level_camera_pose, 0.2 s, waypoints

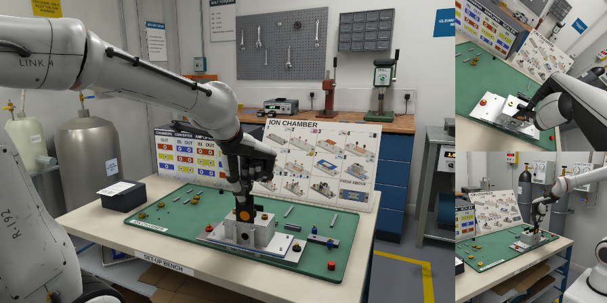R 32 324 746, 3 100 7, 56 -8 82, 0, tips 19 56 176, 24 78 177, 9 64 89, -14 60 79, -31 60 72. Base. Camera 491, -1 27 96, 100 3 0
R508581437503600507556492582000t500500500i500500500m500500500r500500500l500500500 B500500500

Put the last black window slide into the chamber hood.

R508582436503600507556493582000t502510497i501491497l501500500
